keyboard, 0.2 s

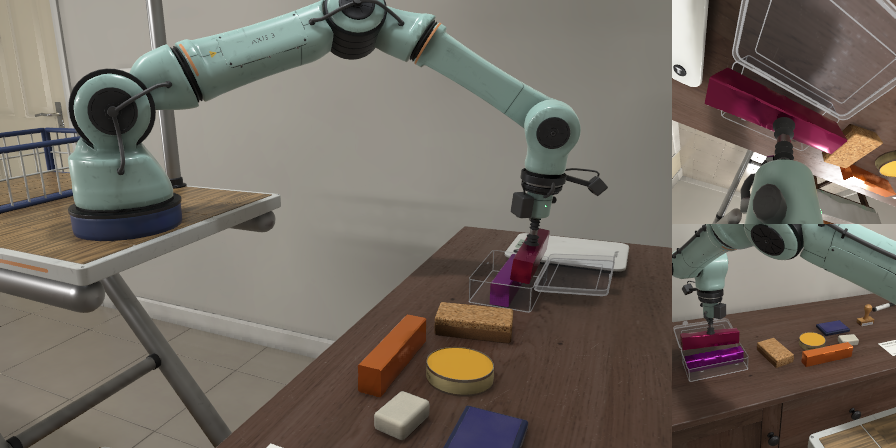R 322 305 920, -6 99 10, 24 11 -96, 0. Camera 395, -1 27 96, 100 3 0

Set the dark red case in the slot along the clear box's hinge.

> f4 s1
